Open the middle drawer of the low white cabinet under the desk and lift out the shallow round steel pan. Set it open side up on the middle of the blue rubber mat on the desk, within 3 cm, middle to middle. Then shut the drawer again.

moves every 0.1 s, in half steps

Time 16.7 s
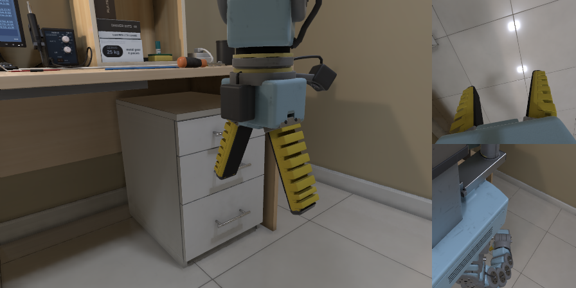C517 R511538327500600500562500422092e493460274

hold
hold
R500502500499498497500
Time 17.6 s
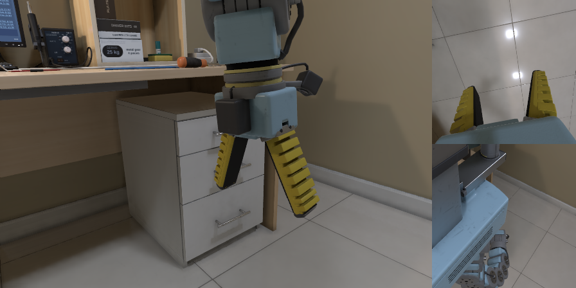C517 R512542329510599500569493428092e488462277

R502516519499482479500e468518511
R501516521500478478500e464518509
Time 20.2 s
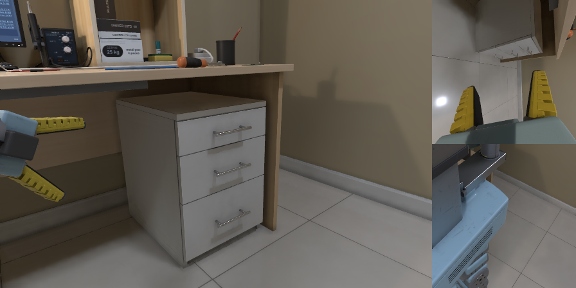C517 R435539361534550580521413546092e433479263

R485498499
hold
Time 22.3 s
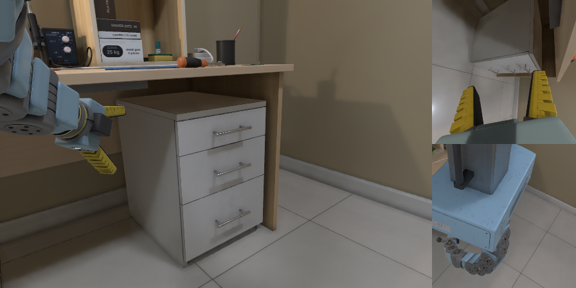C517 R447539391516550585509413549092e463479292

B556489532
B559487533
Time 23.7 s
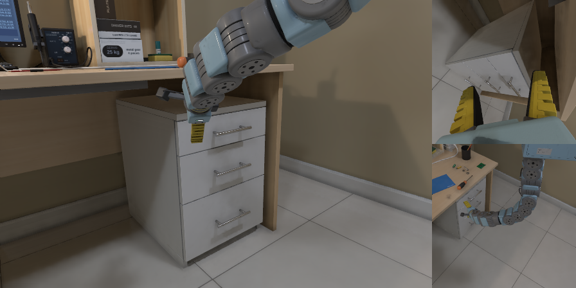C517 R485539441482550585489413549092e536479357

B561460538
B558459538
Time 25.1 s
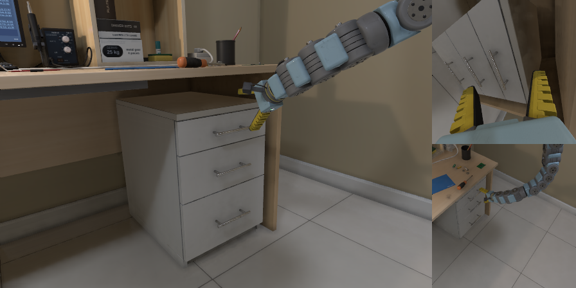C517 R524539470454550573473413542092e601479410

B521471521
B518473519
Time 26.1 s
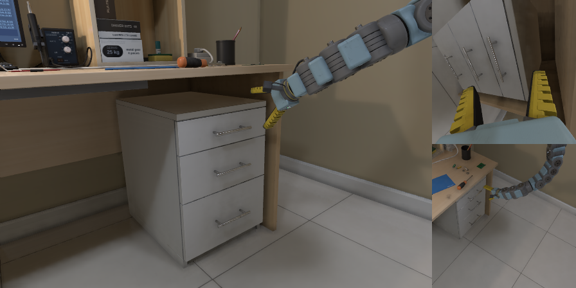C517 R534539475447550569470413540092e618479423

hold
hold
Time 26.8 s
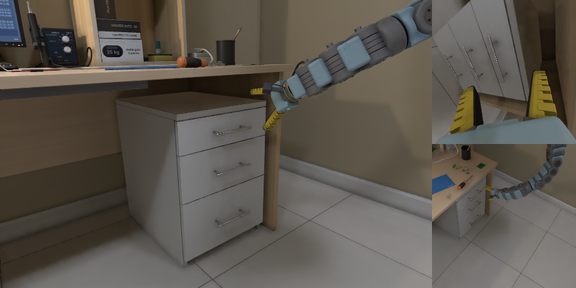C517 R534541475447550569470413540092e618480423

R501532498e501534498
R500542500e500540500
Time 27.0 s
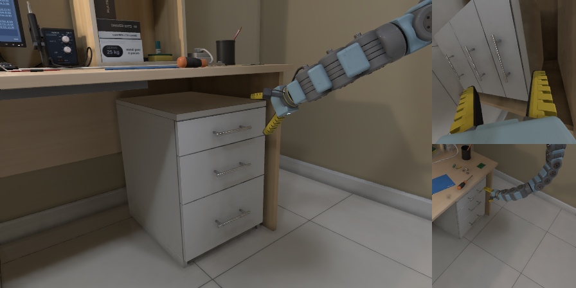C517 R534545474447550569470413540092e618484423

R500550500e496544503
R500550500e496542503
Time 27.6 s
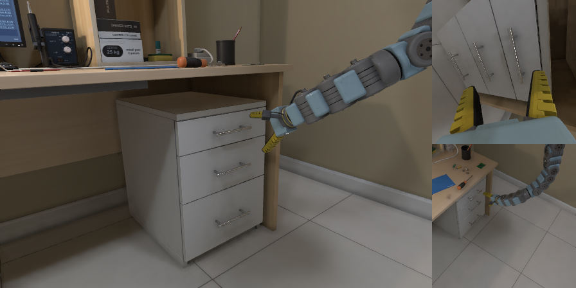C517 R534559475447550569470413540092e617498424

R501542498e500540500
R498540499e500540500
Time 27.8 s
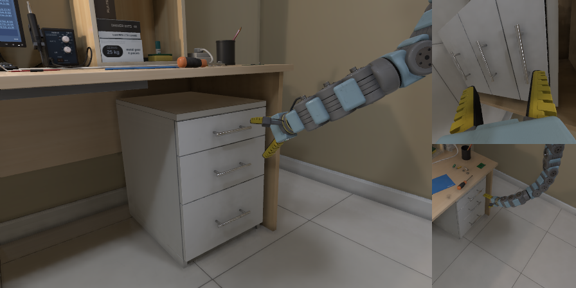C517 R534564474447550569470413540092e617502424

R499538502e500540500
R502538501e503540499
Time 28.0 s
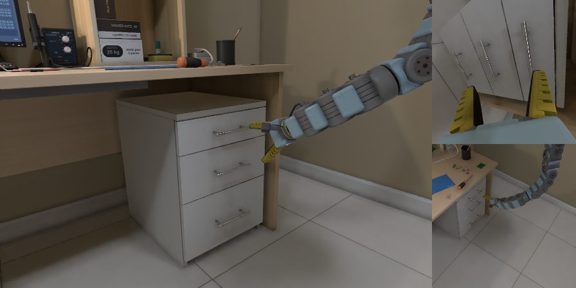C517 R534568475447550569470413540092e617507424

R500542500e500542500
R500542500e500542500
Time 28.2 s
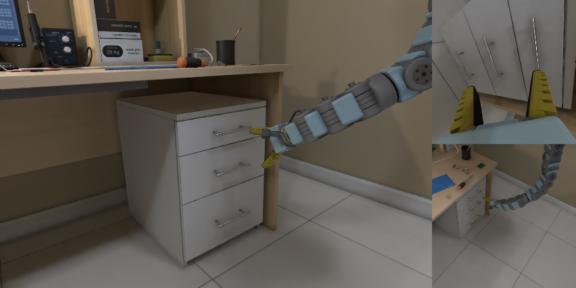C517 R534573475447550569470413540092e617511424

R500540500e501540498
R501540498e500540500
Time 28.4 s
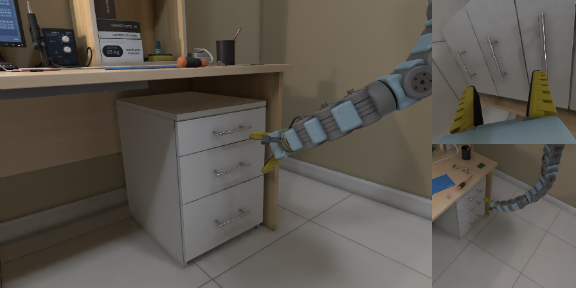C517 R534577475447550569470413540092e617516424

R500540500e500540500
R500540500e500540500
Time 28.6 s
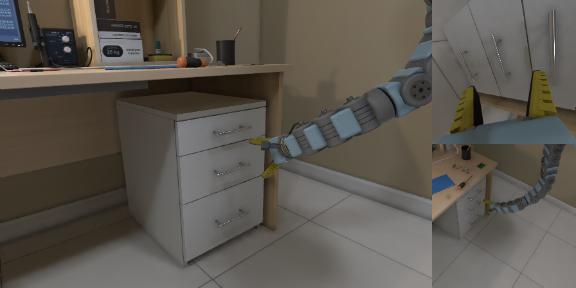C517 R534582475447550569470413540092e617520424

R500540500e500540500
R500534500e503538499
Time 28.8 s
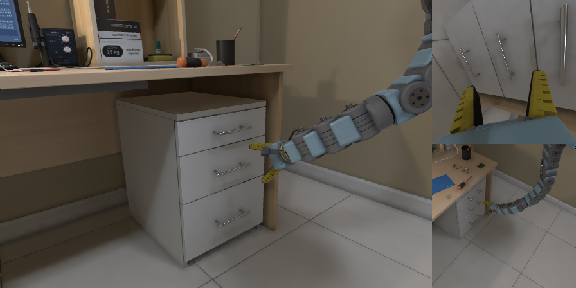C517 R534586475447550569470413540092e617525424

R500524500e504536496
R500514500e504522497
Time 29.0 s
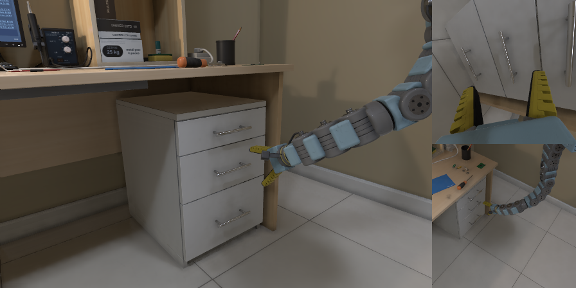C517 R534589474447550569469413540092e618529423

hold
hold
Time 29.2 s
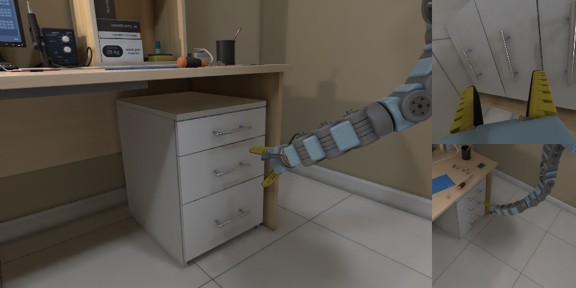C517 R534589475447550569470413540092e618530423

R488504510500500500490
R477510520500500500462
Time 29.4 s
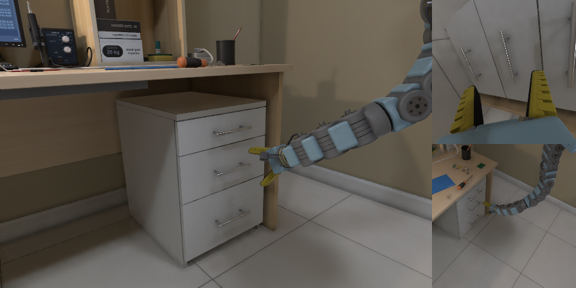C517 R532589476447550569470413540084e617530424

R454514538500498500500
R441520551500498500464
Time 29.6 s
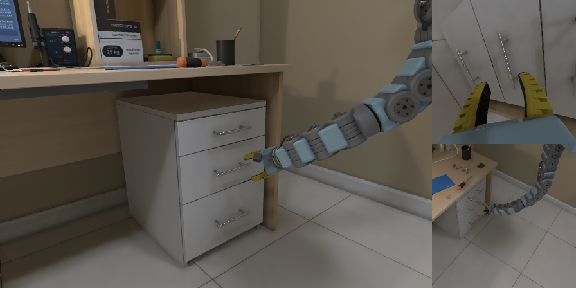C517 R527591481447549569470413539048e612530427

R439522555
R446526549498498499497
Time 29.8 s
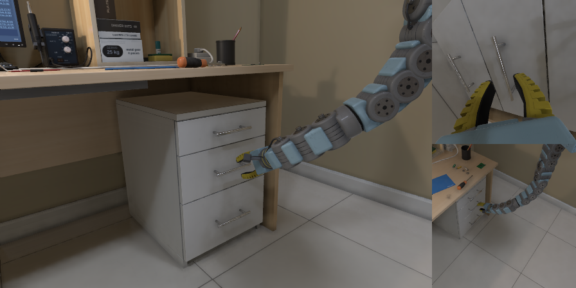C517 R520594487446548569470412538039e603530432

R462528541
R471526537
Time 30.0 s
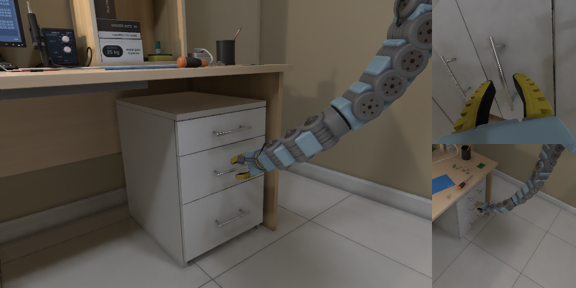C517 R516596491445548569471412538039e596529437

R477522529
R483518521
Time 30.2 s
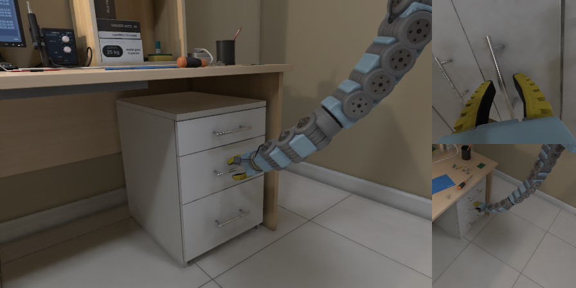C517 R514599495445548569470412538039e590528439

R491512509
hold
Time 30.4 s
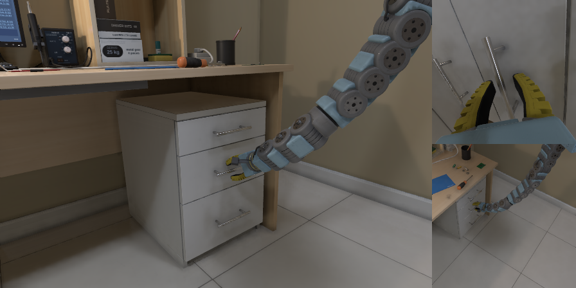C517 R512599495446549568470413538039e587527440

R504504502
R502502501498500499461
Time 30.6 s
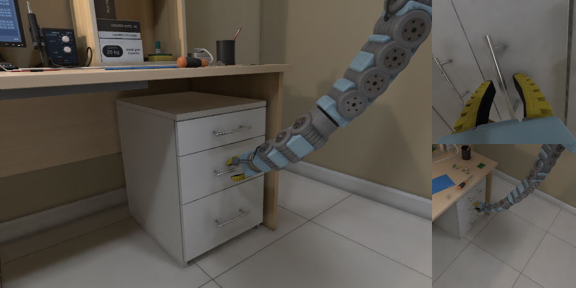C517 R513600495446549568470413539039e587527440

hold
hold
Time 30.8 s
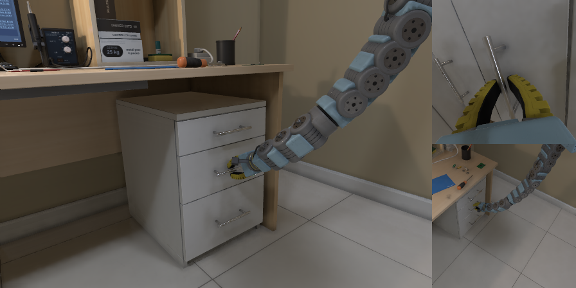C517 R513600495446550568470413539008e587527440

hold
hold
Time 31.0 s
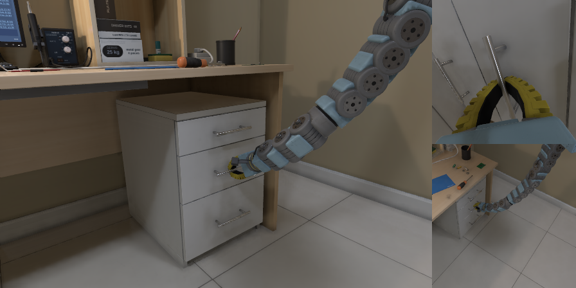C517 R513600495446550568470413539002e587527440

hold
hold
hold
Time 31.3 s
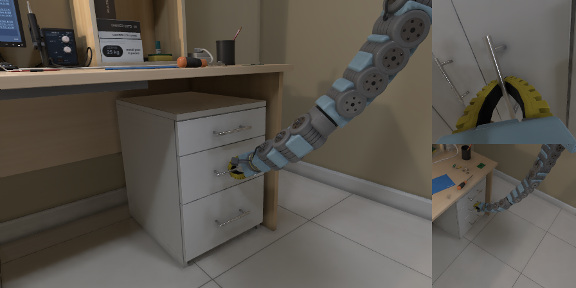C517 R513600495446550568469413539001e587527440

R513498488
R525498472
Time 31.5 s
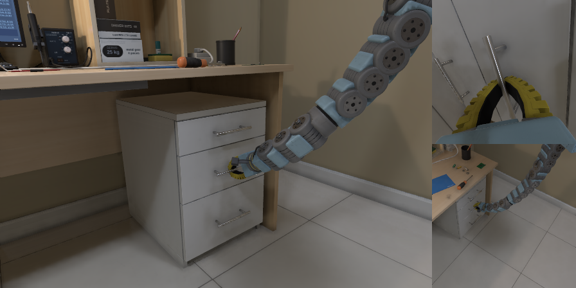C517 R513600495446550568470413539002e588528440

R545498446
R563500422
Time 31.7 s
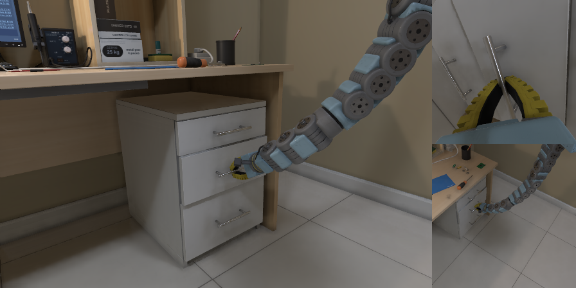C517 R516600491446550568470413539003e594529437

R572500409
R571500412
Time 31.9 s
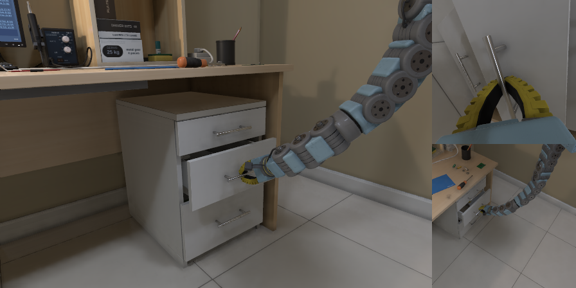C517 R524600481446550568469413539002e603531431

R564498420
R563498422
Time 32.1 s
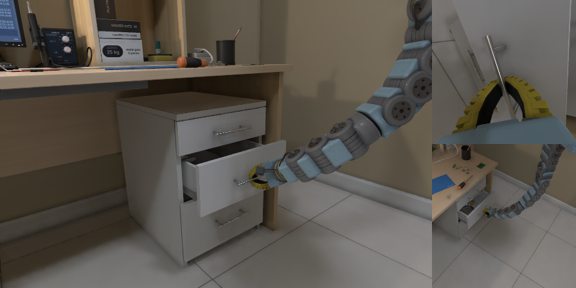C517 R531600472446550568470413539002e611532425

R565498419
R566500417
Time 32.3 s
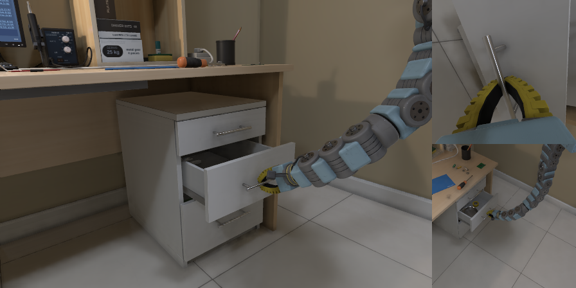C517 R538600463446549568470413539002e618532420

R566498417
R566498417
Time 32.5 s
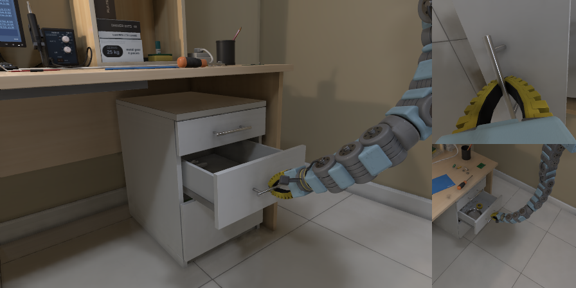C517 R545600454446549568470413539002e624531415

R566498417
R566498417
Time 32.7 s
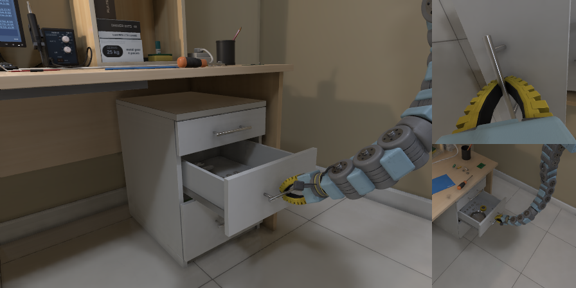C517 R552600445446549568470413539002e630530410

R566500417
R566498417
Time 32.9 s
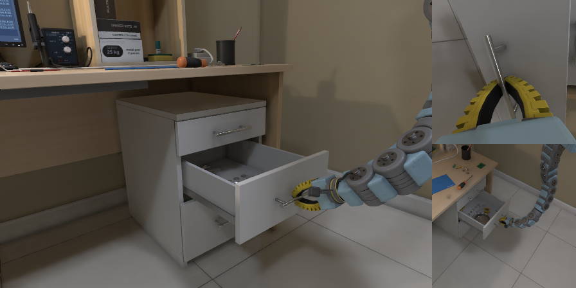C517 R559600436446549568470413539002e635529405

R565500419
R561500423
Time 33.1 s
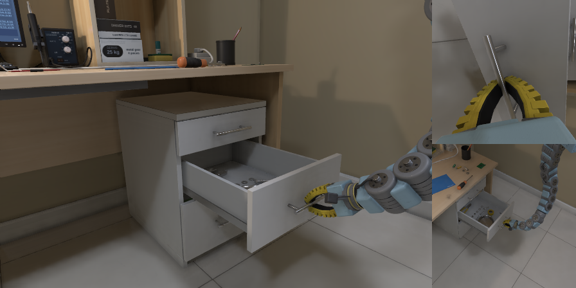C517 R566600428446549568470413539002e638528401

R546498443
R529498463
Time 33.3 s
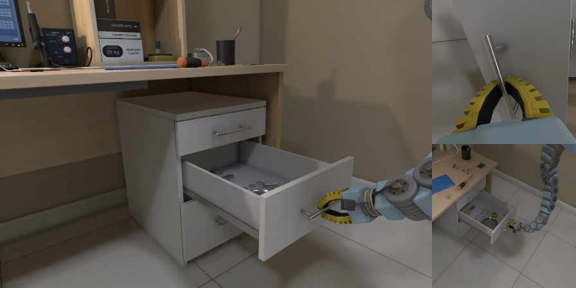C517 R572600421446549568470413539000e641526397

R512498486
hold
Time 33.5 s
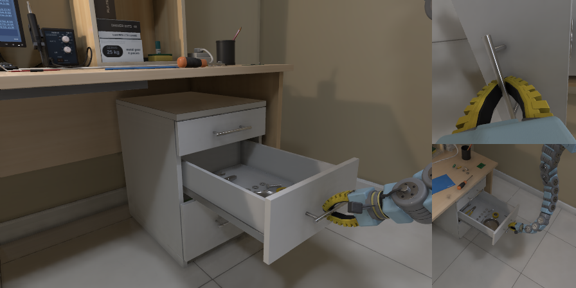C517 R573600419446549568470413539000e641526396

hold
R501496498500500500528
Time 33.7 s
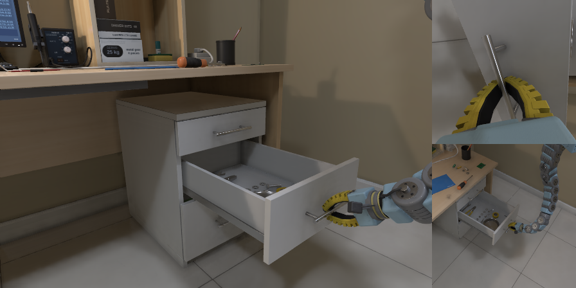C517 R573600419446549568470413539000e641526396

hold
R503500499
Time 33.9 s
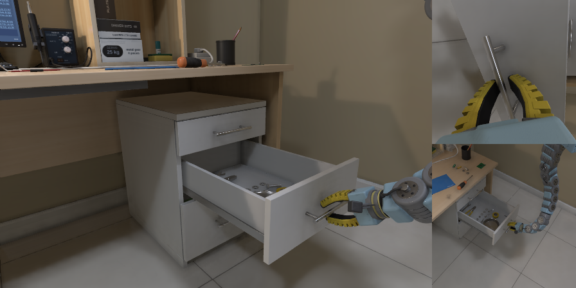C517 R573599419446549568470413539031e641526396

hold
R501500498
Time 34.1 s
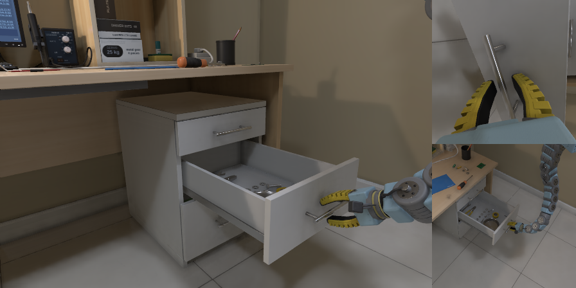C517 R573600419446549568470413539035e641526396

R508492488
R517482479498502499500
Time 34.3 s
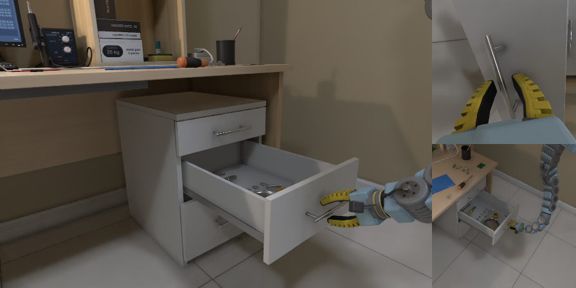C517 R574599418446549568470413539035e642525396

R522460473490506497500e538466474
R520440474481512497500e550446467
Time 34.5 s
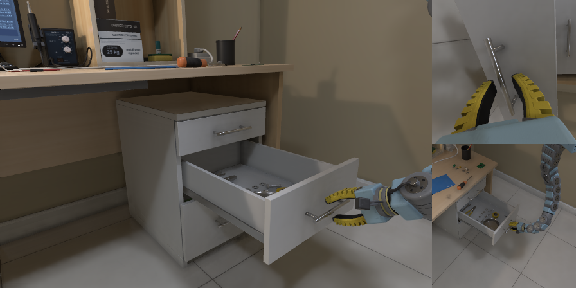C517 R576595415448553567469415543035e646522393

R515432487476516499500e545436464
R504430502474518498500
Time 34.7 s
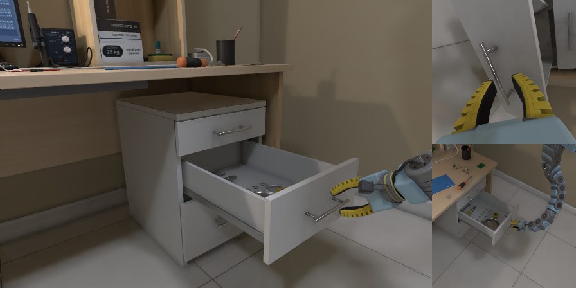C517 R578587412452560564471420553035e651514389

R496430507472520497500
R496430509471520499500e503426477
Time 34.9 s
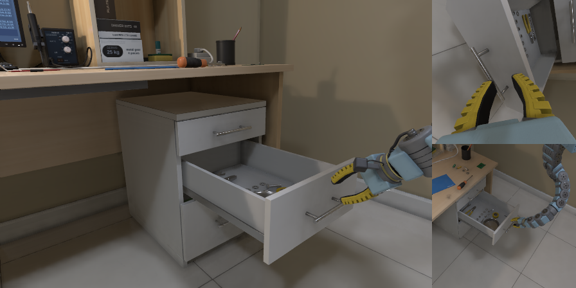C517 R578580413458568560474428564035e652505385

R494436513473520500500e496438494
R493444519474518498500e491450504
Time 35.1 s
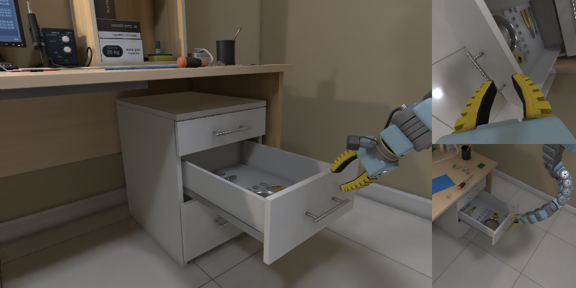C517 R577572414463575555478436574035e652498383

R487454527472518497500e482464513
R481464538472520497500e473484522
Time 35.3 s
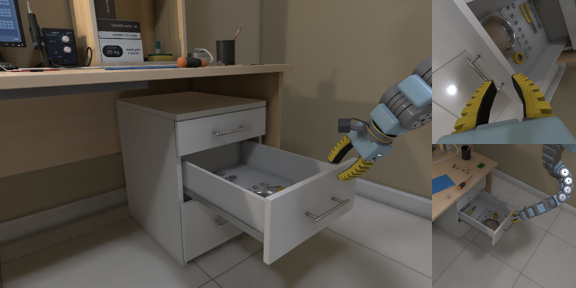C517 R576567417468582548483445582035e650493385

R475478550471520499500e464506531
R469488558472520497500e451518531
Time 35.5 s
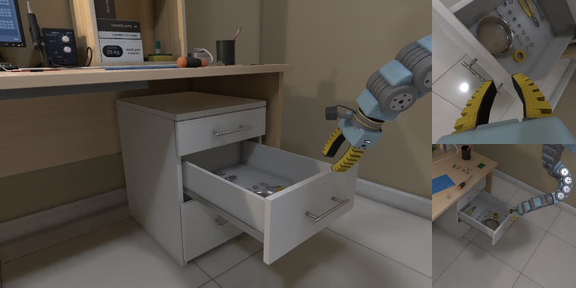C517 R573564423472587540489455589035e646492388

R466494559474518498500
R465498556477516497500
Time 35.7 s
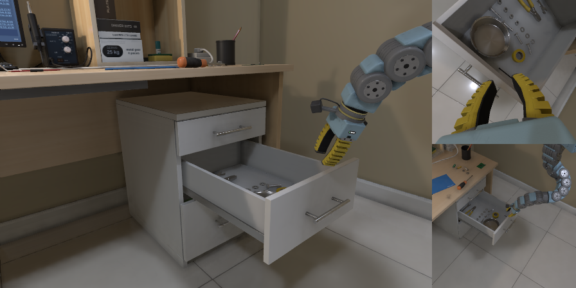C517 R570564429476591533495465594035e640495391

R468498555479514498500
R471498555480514499500
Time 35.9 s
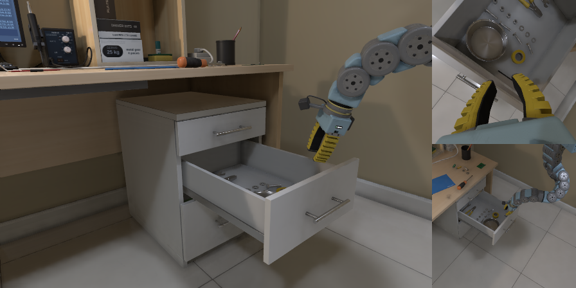C517 R566564435478594526499473596035e632497393

R474498552480514499500
R476500548479512496500
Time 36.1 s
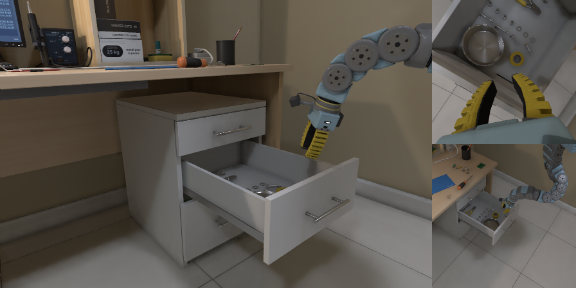C517 R563564441479596520505481598035e624499396

R473500549479512496500
R474500552481512497500
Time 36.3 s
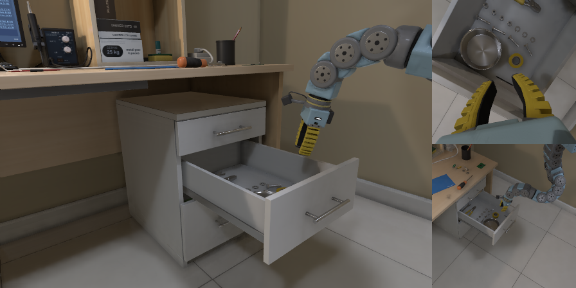C517 R560564446481597513509488599035e616500400

R476500548479512496500
R474502547479514498500
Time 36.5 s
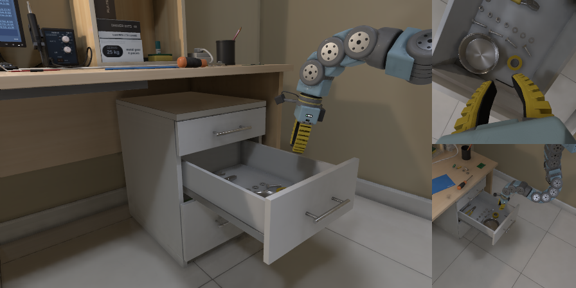C517 R558564452483598507513495599035e608501406

R472504547477514497500
R473516540477514497500
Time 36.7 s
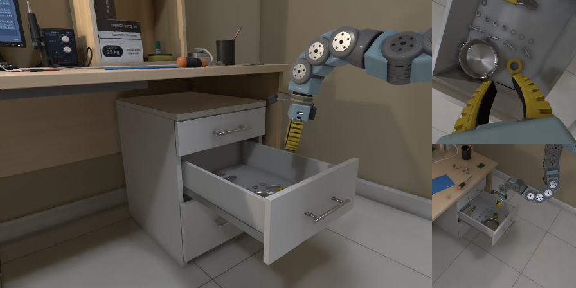C517 R555565457484599499519504598035e600502412

R472530533474516498500e446516572
R472546520472518497500e456520570
